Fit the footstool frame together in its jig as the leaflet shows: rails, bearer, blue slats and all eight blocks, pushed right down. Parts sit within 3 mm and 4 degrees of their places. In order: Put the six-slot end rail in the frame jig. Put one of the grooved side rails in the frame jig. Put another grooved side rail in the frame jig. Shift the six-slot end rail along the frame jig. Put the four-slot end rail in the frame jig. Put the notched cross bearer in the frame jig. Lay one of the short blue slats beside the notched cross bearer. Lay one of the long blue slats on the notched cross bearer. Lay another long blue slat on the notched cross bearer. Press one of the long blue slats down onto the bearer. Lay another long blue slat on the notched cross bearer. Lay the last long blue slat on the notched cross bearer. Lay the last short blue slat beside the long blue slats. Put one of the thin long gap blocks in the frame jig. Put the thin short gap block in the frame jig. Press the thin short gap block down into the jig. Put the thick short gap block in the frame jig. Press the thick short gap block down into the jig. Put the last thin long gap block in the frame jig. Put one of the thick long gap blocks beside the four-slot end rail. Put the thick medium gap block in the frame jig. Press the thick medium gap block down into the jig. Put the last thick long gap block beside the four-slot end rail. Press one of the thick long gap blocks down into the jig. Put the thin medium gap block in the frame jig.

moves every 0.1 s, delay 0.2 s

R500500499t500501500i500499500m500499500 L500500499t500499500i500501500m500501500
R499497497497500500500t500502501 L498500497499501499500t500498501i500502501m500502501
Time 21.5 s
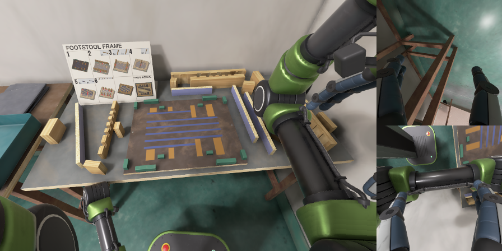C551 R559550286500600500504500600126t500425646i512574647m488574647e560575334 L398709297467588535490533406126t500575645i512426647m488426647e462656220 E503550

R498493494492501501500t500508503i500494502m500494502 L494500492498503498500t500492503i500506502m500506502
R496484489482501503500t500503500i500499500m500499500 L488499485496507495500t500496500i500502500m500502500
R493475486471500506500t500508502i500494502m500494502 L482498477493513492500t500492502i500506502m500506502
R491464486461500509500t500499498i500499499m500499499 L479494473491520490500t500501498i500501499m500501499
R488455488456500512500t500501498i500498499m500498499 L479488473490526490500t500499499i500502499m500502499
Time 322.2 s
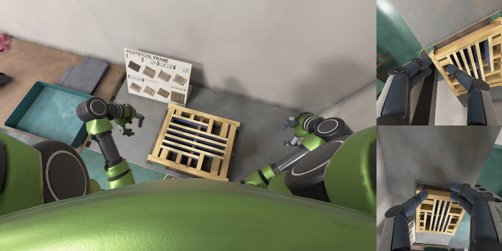C569 R606667305500600500498500400042t500469645i512529647m488529647e547654241 L440677313507599488575502566029t500523645i512477646m488477647e452654234 E500569

L434479486503461506500
L435481481503461506500
L437485477502463506500
L442490474502465506500
L454498477501473505500
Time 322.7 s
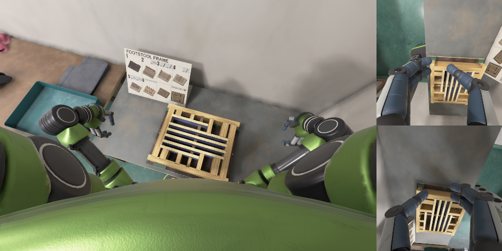C569 R606667305500600500498500400042t500469645i512529647m488529647e547654241 L412667309505600498526501596029t500523645i512477646m488477647e454654238 E500569

L468505482500481504500
L482507489500489502500
hold
L497502498500498501500
L499500499
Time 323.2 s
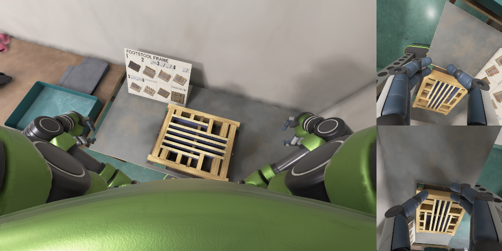C569 R606667305500600500498500400042t500469645i512529647m488529647e547654241 L397667302501600500496500600029t500523645i512477646m488477647e457654239 E500569

hold
hold
hold
hold
hold
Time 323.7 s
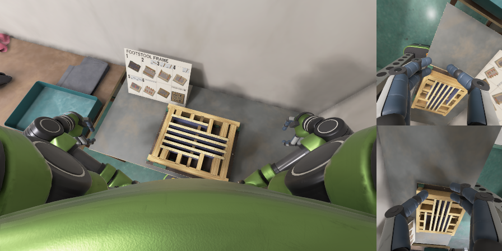C569 R606667305500600500498500400042t500469645i512529647m488529647e547654241 L396668302500600500495500600029t500523645i512477646m488477647e457654239 E500569

hold
hold
hold
hold
hold
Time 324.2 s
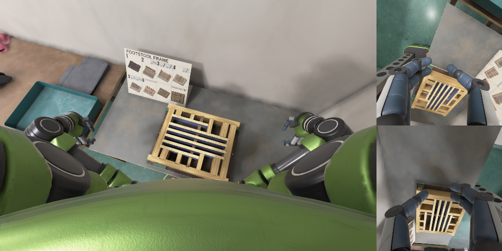C569 R606667305500600500498500400042t500469645i512529647m488529647e547654241 L396668302500600500495500600029t500523645i512477646m488477647e457654239 E500569

done
